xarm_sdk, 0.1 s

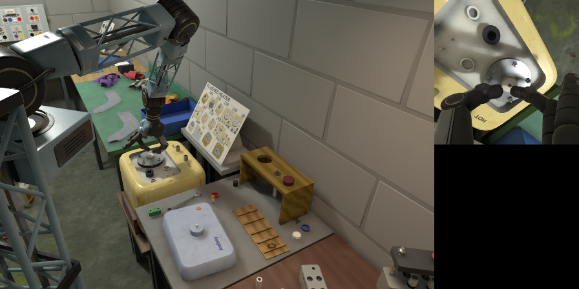R 716 -53 66, 0 15 -99, 0 99 15, 13, tips 0 -19 158, 30 117 164, 0 17 160, -30 122 159. Camera -456 -643 878, 83 19 -52, 23 -97 0
arm.set_servo_cartesian([716.2, -52.6, 66.1, 171.3, -0.1, 179.9])
arm.set_gripper_position(71)
arm.move_thumb(0.0, -19.0, 158.0)
arm.move_index(30.3, 116.9, 163.8)
arm.move_middle(0.0, 16.9, 160.4)
arm.move_ring(-30.3, 122.1, 158.9)

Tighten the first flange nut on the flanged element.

arm.set_servo_cartesian([718.6, -33.9, 67.0, 171.6, 0.0, 161.0])
arm.set_gripper_position(70)
arm.move_thumb(0.0, -18.8, 158.1)
arm.move_index(30.3, 121.9, 159.8)
arm.move_middle(0.0, 17.0, 160.3)
arm.move_ring(-30.3, 124.3, 157.3)
